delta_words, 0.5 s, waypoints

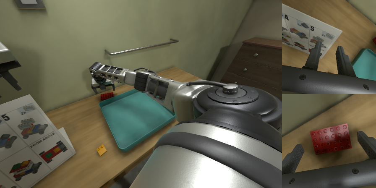R -256 435 554, -10 94 32, 95 0 30, 110. L -376 166 216, -34 92 21, 53 0 85, 30. Base. Head -50 40. Camera 1244, 0 64 76, 100 0 0

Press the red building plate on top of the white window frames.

R down 8 tipaway 0 L right 0 B500500500
